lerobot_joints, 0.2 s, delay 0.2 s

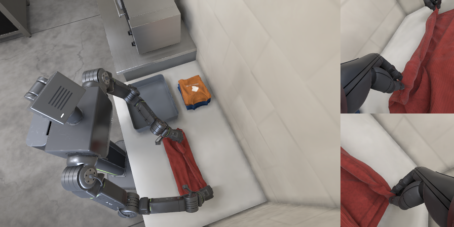R joints 20 22 -11 74 -139 54 152, 582 -256 44, 6 2 -100, 90 43 6, 0, tips 13 29 105, 19 41 105, 5 42 106, -10 38 103, -23 40 92. L joints 12 20 -51 110 -7 -70 45, 439 26 75, 10 -1 -99, -97 20 -10, 0, tips 11 -32 105, 18 -42 105, 2 -41 106, -11 -39 102, -23 -40 92. Torso joints 837. Base. Camera 441 -277 1208, -4 40 -92, 100 -1 -5
{"right_j1.pos": 20.1, "right_j2.pos": 21.5, "right_j3.pos": -10.5, "right_j4.pos": 73.6, "right_j5.pos": -138.7, "right_j6.pos": 53.7, "right_j7.pos": 152.0, "right_grip.pos": 0, "right_thumb_x.pos": 13.0, "right_thumb_y.pos": 28.6, "right_thumb_z.pos": 104.7, "right_index_x.pos": 19.1, "right_index_y.pos": 40.5, "right_index_z.pos": 105.0, "right_middle_x.pos": 4.6, "right_middle_y.pos": 41.7, "right_middle_z.pos": 105.8, "right_ring_x.pos": -10.3, "right_ring_y.pos": 38.1, "right_ring_z.pos": 102.6, "right_little_x.pos": -23.4, "right_little_y.pos": 39.5, "right_little_z.pos": 91.7, "left_j1.pos": 12.4, "left_j2.pos": 20.0, "left_j3.pos": -51.1, "left_j4.pos": 109.8, "left_j5.pos": -7.4, "left_j6.pos": -69.9, "left_j7.pos": 45.5, "left_grip.pos": 0, "left_thumb_x.pos": 10.6, "left_thumb_y.pos": -31.7, "left_thumb_z.pos": 105.3, "left_index_x.pos": 18.2, "left_index_y.pos": -42.5, "left_index_z.pos": 105.5, "left_middle_x.pos": 2.1, "left_middle_y.pos": -40.9, "left_middle_z.pos": 106.2, "left_ring_x.pos": -10.8, "left_ring_y.pos": -38.6, "left_ring_z.pos": 102.2, "left_little_x.pos": -23.5, "left_little_y.pos": -39.9, "left_little_z.pos": 91.7, "t1.pos": 837.1, "forward.pos": 0.0, "left.pos": 0.0, "turn_left.pos": 0.0}

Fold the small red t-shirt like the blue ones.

{"right_j1.pos": 19.3, "right_j2.pos": 21.6, "right_j3.pos": -10.3, "right_j4.pos": 74.0, "right_j5.pos": -138.5, "right_j6.pos": 53.1, "right_j7.pos": 151.7, "right_grip.pos": 0, "right_thumb_x.pos": 15.1, "right_thumb_y.pos": 53.2, "right_thumb_z.pos": 94.3, "right_index_x.pos": 15.3, "right_index_y.pos": 26.2, "right_index_z.pos": 97.9, "right_middle_x.pos": 4.1, "right_middle_y.pos": 34.6, "right_middle_z.pos": 102.3, "right_ring_x.pos": -10.6, "right_ring_y.pos": 38.5, "right_ring_z.pos": 102.5, "right_little_x.pos": -23.3, "right_little_y.pos": 40.3, "right_little_z.pos": 91.7, "left_j1.pos": 11.3, "left_j2.pos": 19.9, "left_j3.pos": -51.6, "left_j4.pos": 109.1, "left_j5.pos": -8.7, "left_j6.pos": -68.8, "left_j7.pos": 46.2, "left_grip.pos": 0, "left_thumb_x.pos": 14.9, "left_thumb_y.pos": -58.1, "left_thumb_z.pos": 93.6, "left_index_x.pos": 16.7, "left_index_y.pos": -29.9, "left_index_z.pos": 100.1, "left_middle_x.pos": 4.3, "left_middle_y.pos": -32.0, "left_middle_z.pos": 102.0, "left_ring_x.pos": -10.8, "left_ring_y.pos": -39.3, "left_ring_z.pos": 102.2, "left_little_x.pos": -23.4, "left_little_y.pos": -40.7, "left_little_z.pos": 91.7, "t1.pos": 837.1, "forward.pos": 0.0, "left.pos": -0.1, "turn_left.pos": 0.0}
